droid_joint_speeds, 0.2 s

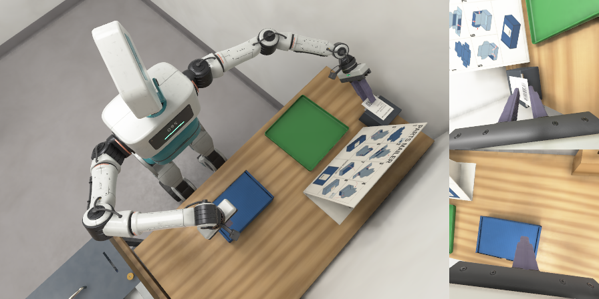R joints 123 26 -111 81 -60 80 52, 528 -104 176, 11 14 -98, -2 -99 -14, 0. L joints 91 75 -102 42 -38 43 -147, 600 708 87, 82 -3 -58, -58 2 -82, 25. Torso joints 286. Base. Camera 655 -132 1212, -30 20 -93, 72 69 -8

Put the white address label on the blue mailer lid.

[0.00, 0.00, 0.00, 0.01, 0.00, 0.00, 0.00, 1.00, 0.09, -0.03, 0.00, -0.05, -0.10, 0.07, 0.07, 0.80, 0.000, 0.000, 0.000, 0.00]
